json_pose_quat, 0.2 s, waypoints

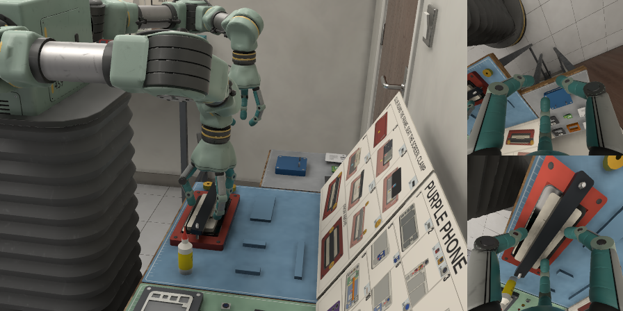R 403 0 45, -7 0 -100, 100 1 -7, 69, tips 0 -41 147, 37 22 147, -39 22 147. L 421 319 129, 0 0 -100, -8 100 0, 42, tips 0 29 147, 25 -15 147, -25 -14 146. Base. Camera 610 -965 583, -15 91 -40, 99 17 2
{"right": {"position": [0.403, 0.000, 0.045], "rotation": [0.022, -0.705, -0.709, 0.025], "gripper": 0.069, "thumb": [0.000, -0.041, 0.147], "index": [0.037, 0.022, 0.147], "middle": [-0.039, 0.022, 0.147]}, "left": {"position": [0.421, 0.319, 0.129], "rotation": [0.000, -0.042, 0.999, 0.000], "gripper": 0.042, "thumb": [0.000, 0.029, 0.147], "index": [0.025, -0.015, 0.147], "middle": [-0.025, -0.014, 0.146]}, "base": [0.000, 0.000, 0.000]}

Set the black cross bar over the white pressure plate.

{"right": {"thumb": [0.000, -0.040, 0.147], "index": [0.037, 0.021, 0.147], "middle": [-0.037, 0.021, 0.147]}, "left": {"rotation": [0.001, -0.041, 0.999, 0.001], "index": [0.025, -0.014, 0.147]}}
